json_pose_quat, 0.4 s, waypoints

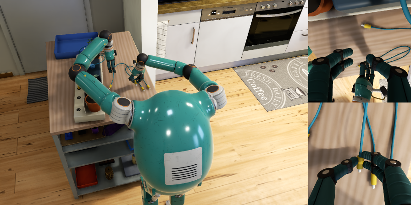R 588 83 49, 29 16 -94, 26 -96 -9, 5, tips 0 -11 144, 12 11 146, -12 12 147. L 568 222 189, 0 -11 -99, 97 -23 2, 26, tips 0 22 146, 12 -21 147, -12 -20 147. Base. Camera -876 317 1293, 69 -18 -70, -22 -97 2
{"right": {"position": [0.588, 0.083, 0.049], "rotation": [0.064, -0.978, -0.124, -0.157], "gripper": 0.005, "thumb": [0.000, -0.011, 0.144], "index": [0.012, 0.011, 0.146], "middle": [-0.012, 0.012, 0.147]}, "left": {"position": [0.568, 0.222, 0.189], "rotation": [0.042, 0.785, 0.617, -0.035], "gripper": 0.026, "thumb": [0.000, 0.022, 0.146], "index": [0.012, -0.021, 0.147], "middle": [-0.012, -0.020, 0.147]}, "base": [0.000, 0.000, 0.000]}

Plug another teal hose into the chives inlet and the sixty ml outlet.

{"right": {"gripper": 0.000, "thumb": [0.000, 0.019, 0.125], "index": [0.012, -0.013, 0.134], "middle": [-0.012, -0.015, 0.133]}, "left": {"position": [0.587, 0.241, 0.149], "rotation": [0.037, 0.614, 0.785, -0.071], "index": [0.012, -0.021, 0.146], "middle": [-0.012, -0.021, 0.147]}, "base": [0.000, 0.000, -0.001]}
